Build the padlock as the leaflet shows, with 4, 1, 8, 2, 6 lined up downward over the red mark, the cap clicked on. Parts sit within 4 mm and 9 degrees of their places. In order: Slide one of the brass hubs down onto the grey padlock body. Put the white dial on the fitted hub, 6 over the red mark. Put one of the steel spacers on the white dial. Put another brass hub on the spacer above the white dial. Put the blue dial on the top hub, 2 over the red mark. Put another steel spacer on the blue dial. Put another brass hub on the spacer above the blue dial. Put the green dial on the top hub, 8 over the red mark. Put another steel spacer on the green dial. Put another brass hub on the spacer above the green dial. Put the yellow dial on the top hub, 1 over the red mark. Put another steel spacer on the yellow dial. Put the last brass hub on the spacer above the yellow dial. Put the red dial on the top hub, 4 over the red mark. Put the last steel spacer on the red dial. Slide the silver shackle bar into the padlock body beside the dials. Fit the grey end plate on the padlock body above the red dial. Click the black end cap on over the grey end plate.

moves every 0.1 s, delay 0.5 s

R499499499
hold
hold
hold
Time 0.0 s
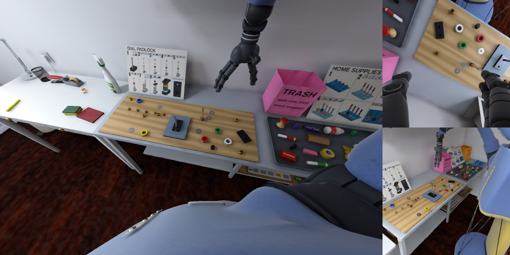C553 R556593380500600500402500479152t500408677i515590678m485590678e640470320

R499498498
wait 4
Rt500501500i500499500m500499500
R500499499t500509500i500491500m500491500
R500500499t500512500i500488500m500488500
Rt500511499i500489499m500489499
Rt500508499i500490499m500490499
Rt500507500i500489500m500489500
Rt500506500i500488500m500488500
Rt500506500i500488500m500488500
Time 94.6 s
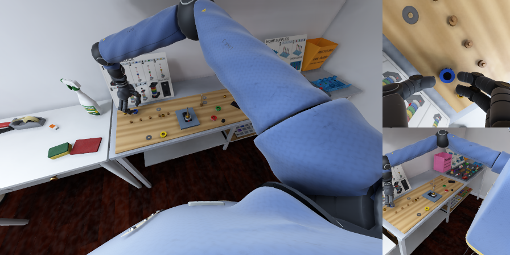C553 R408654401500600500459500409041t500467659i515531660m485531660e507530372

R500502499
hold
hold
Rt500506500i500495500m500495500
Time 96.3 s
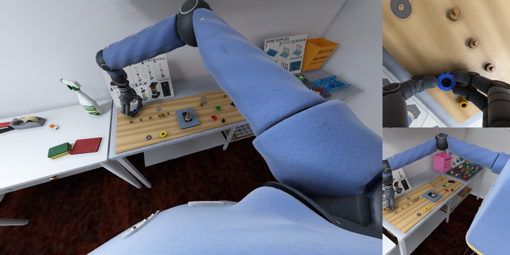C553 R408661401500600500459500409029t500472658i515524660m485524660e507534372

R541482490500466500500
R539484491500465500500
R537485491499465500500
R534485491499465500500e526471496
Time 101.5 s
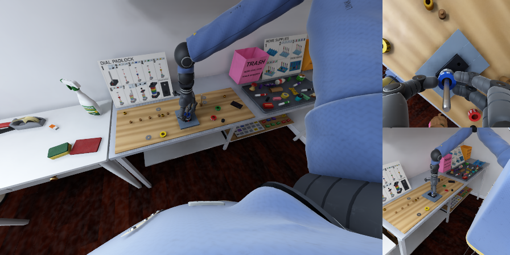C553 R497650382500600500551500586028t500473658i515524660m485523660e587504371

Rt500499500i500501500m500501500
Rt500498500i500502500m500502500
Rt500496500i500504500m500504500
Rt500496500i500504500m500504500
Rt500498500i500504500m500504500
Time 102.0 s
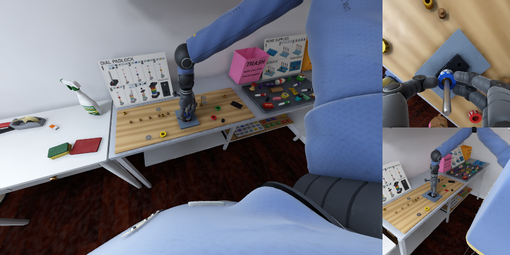C553 R497651382500600500551500586028t500473658i515524660m485524660e587505372

hold
hold
hold
hold
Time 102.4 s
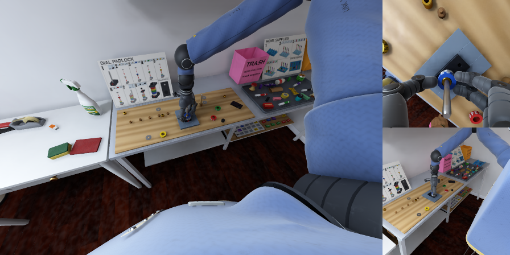C553 R496651382500600500551500586034t500470659i515527660m485526660e587505372

hold
R500490499
R500480499
R499465499
R498456499t500504500i500497500m500497500e508475487
R498455499t500504499i500498499m500498499e507473486
R497463500t500503500i500497500m500498500
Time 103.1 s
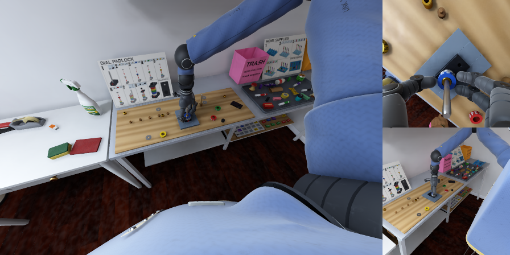C553 R497651382500600500551500586038t500468659i515530660m485529660e587505371

R488479505t500501500i500499500m500499500
R477494510t500502499i500498499m500498499
R466508515t500498500i500499500m500499500
R460517519t500499500
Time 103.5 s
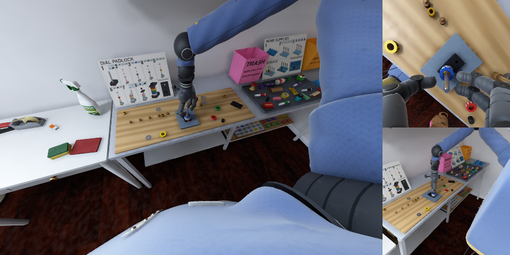C553 R496636382500600500551500586035t500470659i515529660m485528660e591495366

R457521520500501500500t500499501
R455521520e455519514
R455520520e454519512
R455520520e454520510
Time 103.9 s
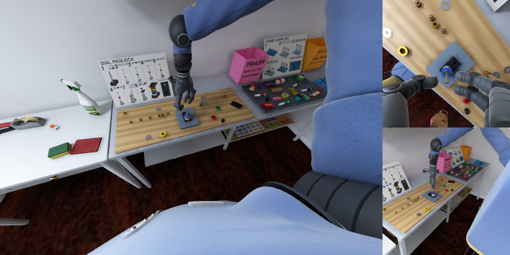C553 R490630385500600500551500586031t500473658i515527660m485526660e583493367

R456521520501501501500
R456521520
R461520518
R467517515
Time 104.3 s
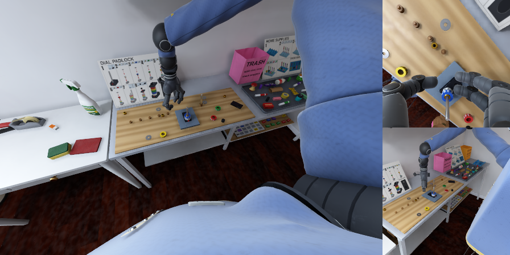C553 R473639393501600499552501585032t500472659i515526660m485526660e563501373

R477514511
R486510506
R494505502
hold
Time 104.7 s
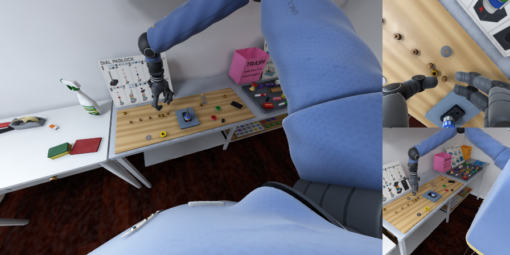C553 R454648402500600498553501585032t500472659i515526660m485526660e545510376

hold
R499499499
hold
hold
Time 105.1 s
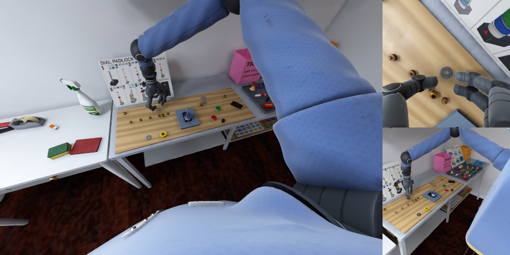C553 R446654406500600499553501585032t500472659i515526660m485526660e538514376

hold
hold
R499504499
R499511499
R499515498
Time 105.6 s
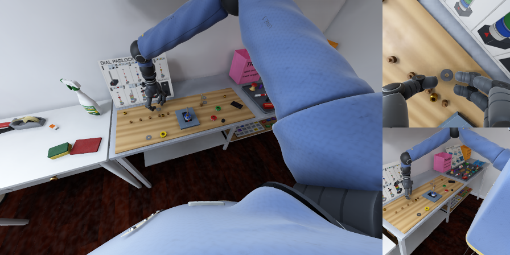C553 R446654407500600499553501585032t500472659i515526660m485526660e538514376

R499514498
R499509499
R500505499
R500501499
hold
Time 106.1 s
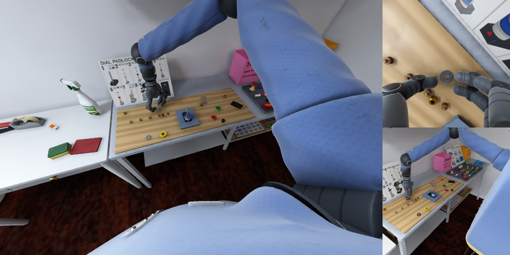C553 R446658407500600499553501585032t500472659i515526660m485526660e537517377

hold
Rt500505500i500495500m500495500
hold
Rt500505500
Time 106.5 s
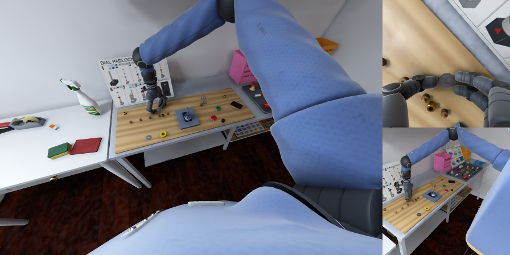C553 R446661407500600500553500585032t500472659i515526660m485526660e537519377

Rt500503500i500496500m500496500
Rt500503500i500496501m500496501
R499500499t500503500i500496501m500496501
Rt500499499i500499500m500500499
Rt500501498i500499499m500499499
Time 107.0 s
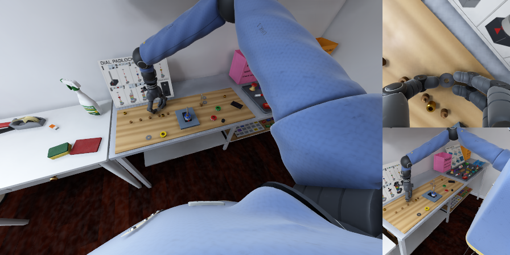C553 R446661407500600500553500585023t500476659i515522660m485522660e537519377

R499497498t500502497
R499490498t500503498i500497499m500498499
R505480496t500503499
R516469491m500497499
R528464485
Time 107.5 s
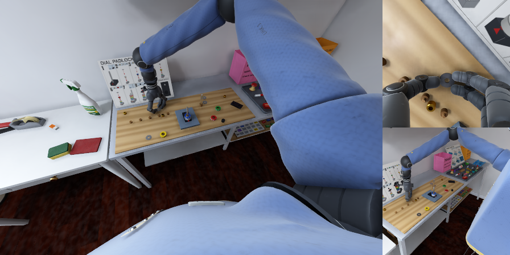C553 R446661407500600500553500585021t500477659i515521660m485520660e537519378

R537464481
R541466479
R541466478
R541467478e542474489
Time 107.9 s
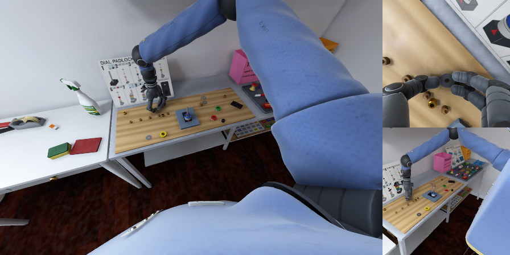C553 R448655406500600500553500585021t500477658i515521660m485520660e542514376

R543469477
R545474476
R548480475
R547487476
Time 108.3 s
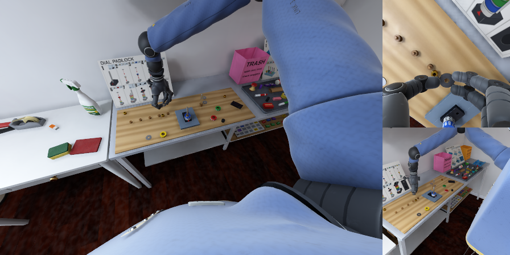C553 R463641398499600501553500585021t500477659i515520660m485520660e560502374

R543493477
R535498481e531497490
R524499487e520497492
R513499492e512500496
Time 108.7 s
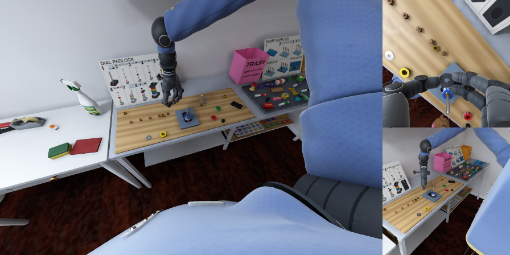C553 R481630389499600501553500585021t500477659i515520660m485520660e581493368

R505499495e505503500
hold
hold
hold
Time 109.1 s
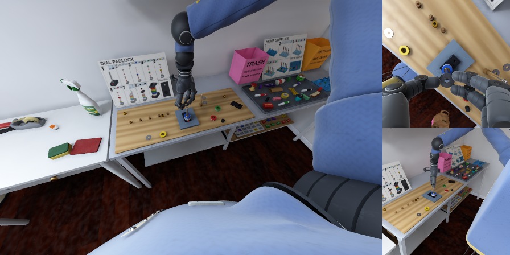C553 R498627381499600500553500585021t500477659i515520660m485520660e594491363

hold
hold
hold
hold
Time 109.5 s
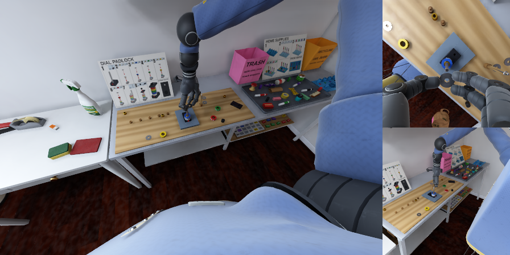C553 R500627380500600500553501585021t500477659i515520660m485520660e596491363

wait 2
R494503502
R489507505
R489510504
R492509502
R497507500
R499506499
hold
